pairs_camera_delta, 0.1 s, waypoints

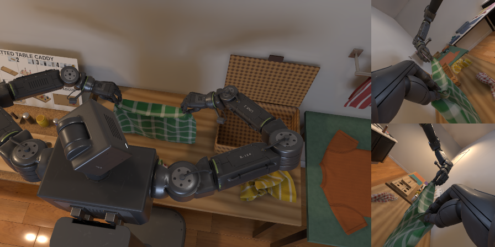R 0 -48 1201, -42 36 83, -89 -32 -32, 0, tips 13 32 105, 17 42 106, 7 41 106, -10 38 102, -23 40 92. L -270 -84 1217, 41 47 78, -90 6 43, 0, tips 10 -32 105, 17 -40 105, 2 -41 106, -11 -38 102, -24 -40 92. Base. Camera 1420, 1 -45 -89

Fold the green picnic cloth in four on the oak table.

R: position x=-2 y=+12 z=-6 rotation rx=+0.1 ry=+0.3 rz=-0.1 thumb thumb_x=+3 thumb_y=+29 thumb_z=-15 index index_x=-1 index_y=-15 index_z=-7 middle middle_x=-3 middle_y=-8 middle_z=-4 ring ring_x=+0 ring_y=+0 ring_z=+0 little little_x=+0 little_y=+1 little_z=+0 | L: position x=-2 y=+13 z=-7 thumb thumb_x=+7 thumb_y=-28 thumb_z=-13 index index_x=-1 index_y=+13 index_z=-6 middle middle_x=+2 middle_y=+8 middle_z=-4 ring ring_x=+0 ring_y=-1 ring_z=+0 little little_x=+0 little_y=-1 little_z=+0 | base forward=+0 left=+0 turn_left=+0.0
